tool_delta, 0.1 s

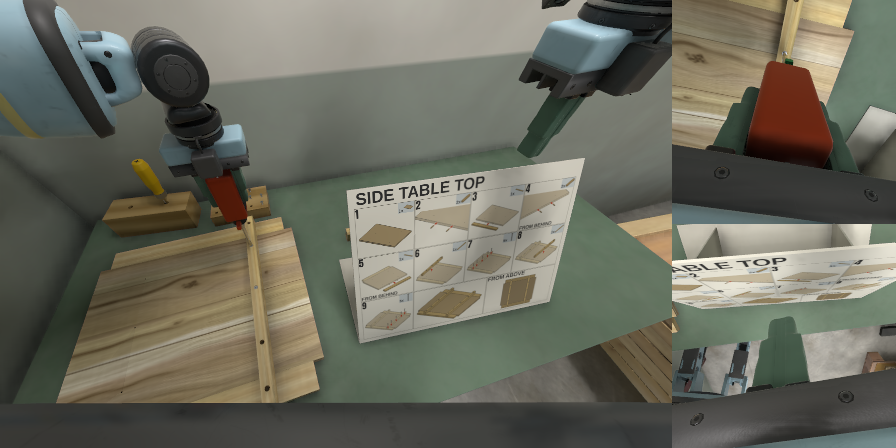R 246 171 272, 0 100 1, 94 -1 35, 0. L -196 312 327, 0 100 -1, 96 1 28, 42. Base. Head 0 50. Camera 515, 0 77 64, 100 0 0

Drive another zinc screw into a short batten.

R501500500500500500501 L502499492500500502490 B500500500 E501500
